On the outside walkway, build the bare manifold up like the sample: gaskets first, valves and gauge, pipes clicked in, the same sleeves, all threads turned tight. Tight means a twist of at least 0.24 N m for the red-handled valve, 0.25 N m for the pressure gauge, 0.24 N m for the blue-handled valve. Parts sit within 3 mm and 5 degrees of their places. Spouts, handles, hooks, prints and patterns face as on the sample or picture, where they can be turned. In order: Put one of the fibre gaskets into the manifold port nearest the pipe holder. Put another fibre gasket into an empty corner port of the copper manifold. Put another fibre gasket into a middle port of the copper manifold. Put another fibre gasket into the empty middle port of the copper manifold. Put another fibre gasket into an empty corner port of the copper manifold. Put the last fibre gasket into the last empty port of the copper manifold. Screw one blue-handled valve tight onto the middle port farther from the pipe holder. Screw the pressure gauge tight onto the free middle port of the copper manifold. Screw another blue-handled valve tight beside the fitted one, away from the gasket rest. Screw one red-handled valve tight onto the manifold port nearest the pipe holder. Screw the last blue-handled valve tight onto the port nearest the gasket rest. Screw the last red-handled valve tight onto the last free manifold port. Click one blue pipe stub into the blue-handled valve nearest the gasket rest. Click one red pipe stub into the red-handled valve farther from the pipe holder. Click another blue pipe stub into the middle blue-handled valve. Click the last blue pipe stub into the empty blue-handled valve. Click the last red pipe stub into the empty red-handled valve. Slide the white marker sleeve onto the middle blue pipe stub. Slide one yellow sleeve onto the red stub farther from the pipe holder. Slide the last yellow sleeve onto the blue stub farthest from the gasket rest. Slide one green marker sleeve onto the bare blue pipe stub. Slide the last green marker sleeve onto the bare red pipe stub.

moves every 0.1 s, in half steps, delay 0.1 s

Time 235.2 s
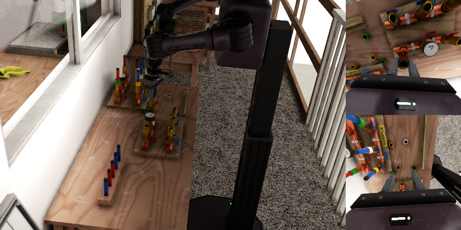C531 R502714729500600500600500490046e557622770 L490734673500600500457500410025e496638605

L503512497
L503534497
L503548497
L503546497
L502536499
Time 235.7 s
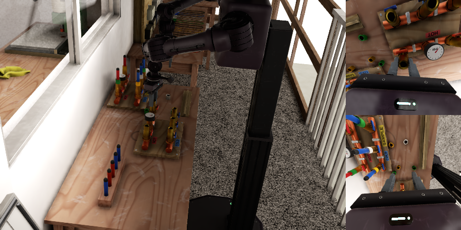C531 R502714729500600500600500490046e557622770 L490742672500600500457500410025e497641606

L502528499
L501518496
L503508497
hold
hold
L502502499500548500500e496480514
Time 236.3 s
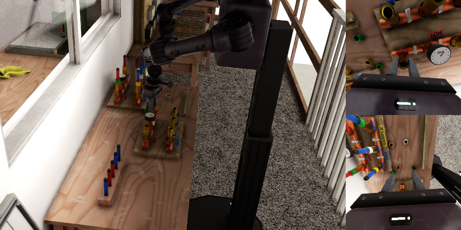C531 R502714729500600500600500490046e557622770 L490747672500600500457500410025e499645607

L502502499500598500500
L502502499500616500500
L501502498500616500500e497480512
L501502498500616500500e498492506
L501502498500616500500e501500504
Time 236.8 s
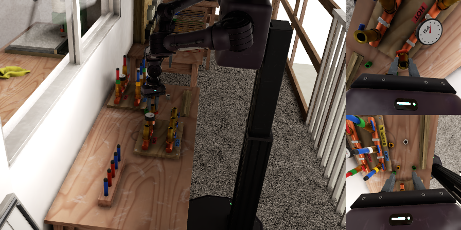C531 R502714729500600500600500490046e557622770 L489747672500600500405500467025e498639610

L501502498500616500500e502502501
L501502498500616500500e501502502
L501502498500616500500e500500500
L501502498500616500500e501500504
L501502498500618500500e501500502
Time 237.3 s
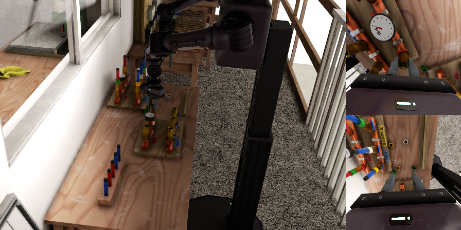C531 R502714729500600500600500490046e557622770 L490747672500600500428500569025e498638611

L501502498500616500500e501500502
L501502498500616500500e501506502
L501502498500618500500e501506502
L500502500500616500500e501502502
L500502500500616500500e501502502
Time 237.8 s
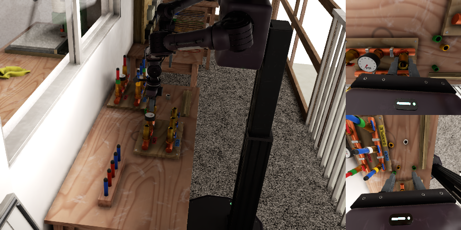C531 R502714729500600500600500490046e557622770 L490748672500600500530500596025e498638611

L500502500500618500500e501502502
L500502500500618500500e501502502
L500502500500616500500e501500502
L502502501500616500500e501498502
L502502501500618500500e502502501
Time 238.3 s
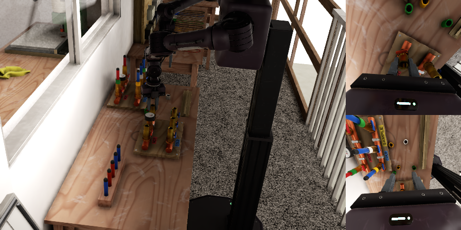C531 R502714729500600500600500490046e557622770 L489748672500600500599500517025e498638611

L502502501500616500500e501502502
L502502499500616500500e501498504
L502502499500618500500
L502502499500616500500
L502502499500608500500
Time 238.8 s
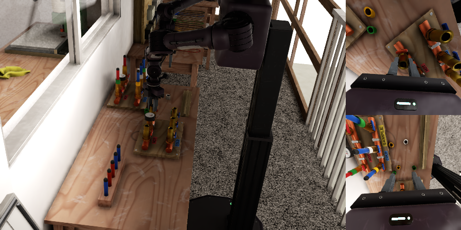C531 R502714729500600500600500490046e557622770 L489748672500600500560500420025e497636612

L502502499500568500500
L502502499500524500500
hold
hold
L502502499500500500512
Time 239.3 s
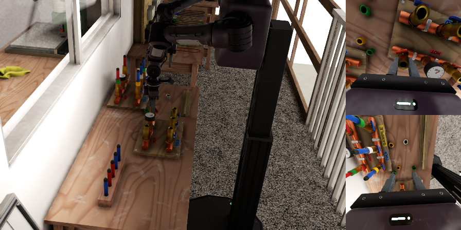C531 R502714729500600500600500490046e557622770 L489748672500600500511500401025e497631615

hold
hold
L502502499500498500500
hold
hold
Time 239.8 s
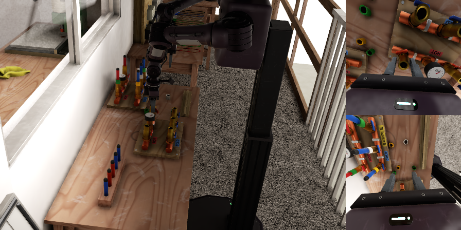C531 R502714729500600500600500490046e557622770 L490748673500600500511500401037e498631615

L501500498500472500500
L501498498500426500500
L501498498500396500500
L501500496500386500500
L501500496500384500500
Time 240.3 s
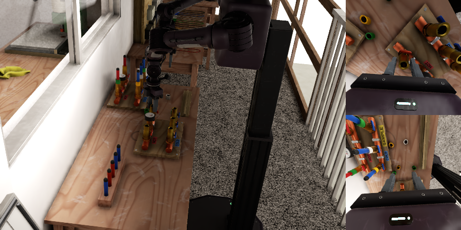C531 R502714729500600500600500490046e557622770 L489748673500600500564500423037e498636613

L501500498500384500500
L502500499499384502500
L502502499499384502500
L502500499500384500500
L501500498500384500500
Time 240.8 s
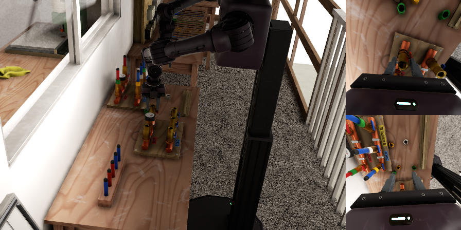C531 R502714729500600500600500490046e557622770 L490748673500600500598500522037e499645608

L501500498500382500500
L502500499500384500500
L502500499499384502500
L503502497499384502500
L501502496500384500500
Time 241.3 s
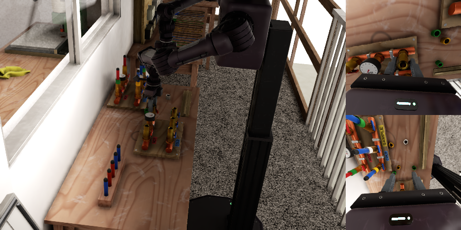C531 R502714729500600500600500490046e557622770 L489748673500600500524500597037e503654605

L501500498500384500500
L502500499500384500500
L502500499500386500500
L502500499499384502500
L502500499499384502500
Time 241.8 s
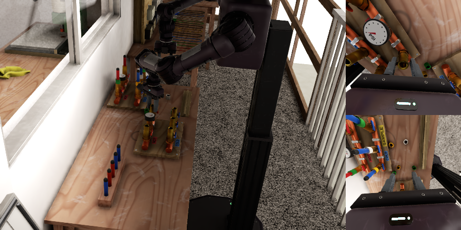C531 R502714729500600500600500490046e557622770 L489748672500600500424500565037e508661603

L502500499500410500463
L501500498500456500500
hold
hold
hold
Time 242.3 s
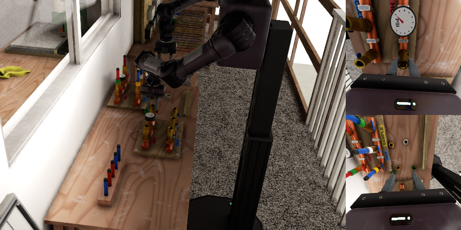C531 R502714729500600500600500490046e557622770 L490748672500600500402500519026e511665603

L501500498
L501500498502526501500
L501500498502574501500
L501500498500606500500
L501500498500614500500
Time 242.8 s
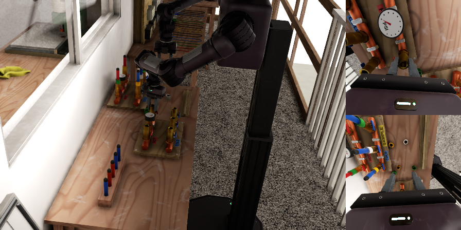C531 R502714729500600500600500490046e557622770 L490748672500600500415500553025e510664603

L501500498500616500500
L501500498500616500500
L501500498500616500500
L501500498500616500500
L501500498500616500500
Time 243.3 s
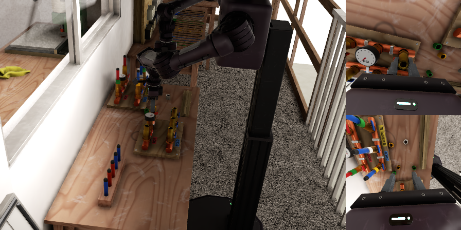C531 R502714729500600500600500490046e557622770 L490748672500600500508500600025e504657604

L501500498500616500500
L501500498500616500500
L500500500500616500500
L500500500500616500500
L500500500500616500500
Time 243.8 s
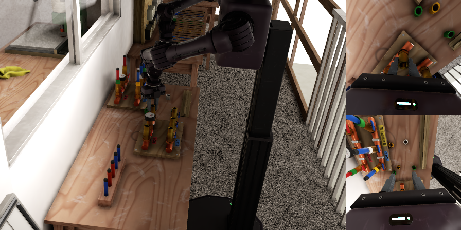C531 R502714729500600500600500490046e557622770 L490748672500600500592500538025e500649606

L502500501500616500500
L502500501500618500500
L502500499500616500500
L502500499500616500500
L502500499500616500500
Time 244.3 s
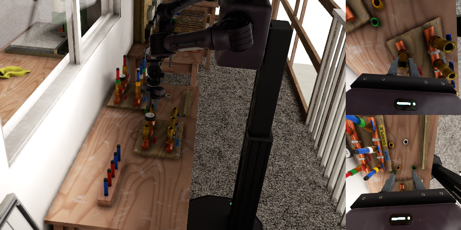C531 R502714729500600500600500490046e557622770 L489748672500600500576500435025e498639610

L502500499500616500500e499470518
L502500499500590500512
L502500499500542500500
L502500499500510500500
hold
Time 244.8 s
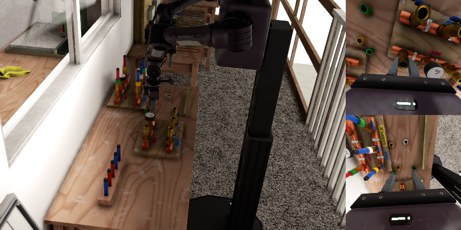C531 R502714729500600500600500490046e557622770 L489748672500600500512500401032e497632615

hold
L501500498500500500500
L501500498500474500500
L501500498500426500500
L501500498500394500500
L503502497500384500500
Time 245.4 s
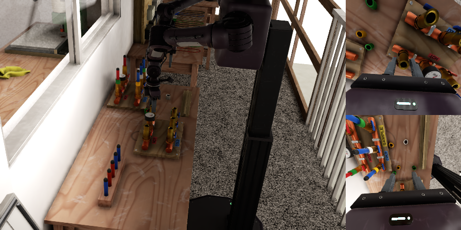C531 R502714729500600500600500490046e557622770 L489748673500600500537500407037e498635613

L503500497500384500500
L501500496500384500500
L502500499500384500500
L501500498499384502500
L501500498499386502500
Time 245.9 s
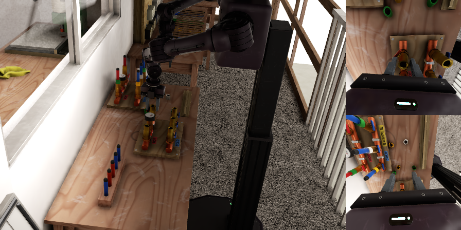C531 R502714729500600500600500490046e557622770 L490748672501600500600499491037e499644608

L502500499500386500500
L502500499500384500500
L502500499500384500500
L502502499500384500500
L501502496499384502500
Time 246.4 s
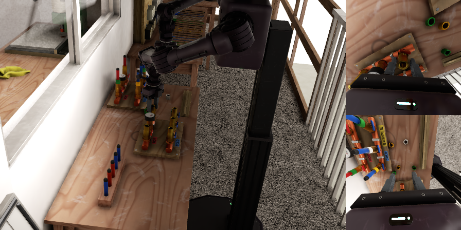C531 R502714729500600500600500490046e557622770 L490748673501600500554500584037e502653605

L501500496499384502500
L501500498500384500500
L502500499500384500500
L502500499500384500500
L502500499500384500500
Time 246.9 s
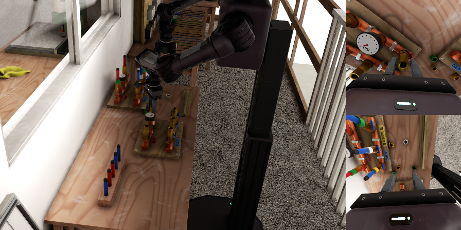C531 R502714729500600500600500490046e557622770 L489748672500600500450500586037e507661603

L502500499500384500500
L502500499499410502463
L501500498499456502500
hold
hold
